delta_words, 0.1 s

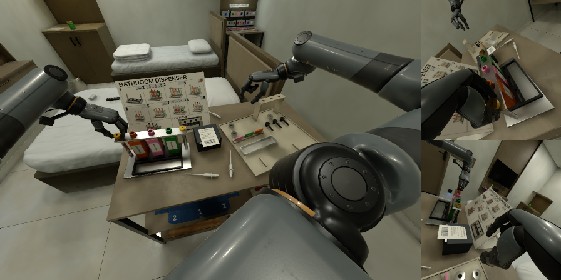R 161 323 530, -33 94 -6, -89 -29 35, 19, tips 17 22 124, 26 72 125, 6 44 75, -13 40 67. L -375 403 393, 0 100 0, -95 0 -31, 21, tips 16 -27 123, 25 -65 125, 6 -64 125, -14 -43 56. Base. Head -38 48. Camera 564, 0 74 67, 100 0 0

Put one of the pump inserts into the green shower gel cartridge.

R near 1 open 1t500500500i500500500m500501499r500500500 L up 1 near 1 ccw 2 open 2t500501500i500498500m500498500r500501500 B500500500
